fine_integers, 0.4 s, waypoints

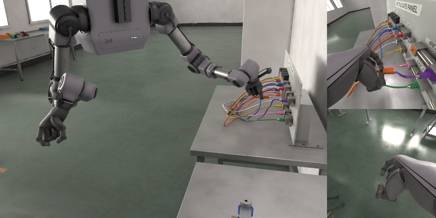R 267 -391 217, 53 -9 -85, -64 -69 -33, 12, tips 15 28 108, 23 65 109, 5 43 74, -11 40 66, -27 38 60. L 341 623 185, 28 29 -91, 79 -60 5, 0, tips 15 -36 107, 21 -53 109, 5 -45 62, -12 -43 56, -28 -40 50. Base. Camera 1305 -612 710, -78 52 -35, 56 83 -4
26710,-39088,21694,-26483,11610,-8119,1154,1523,2768,10792,2254,6506,10917,500,4340,7391,-1132,4024,6589,-2709,3785,5955,34102,62310,18451,-26330,-13236,-5912,0,1468,-3631,10748,2135,-5257,10940,500,-4491,6241,-1178,-4298,5591,-2770,-3993,5042,0,0,0

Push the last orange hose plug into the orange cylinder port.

26748,-39128,21712,-26491,11620,-8141,1154,1523,2768,10792,2254,6506,10917,500,4340,7391,-1132,4024,6589,-2709,3785,5955,32746,69608,17277,-25055,-15071,-6135,38,1678,-4602,10308,2037,-4218,10274,500,-4493,6233,-1170,-4306,5593,-2749,-4000,5035,-8,16,1
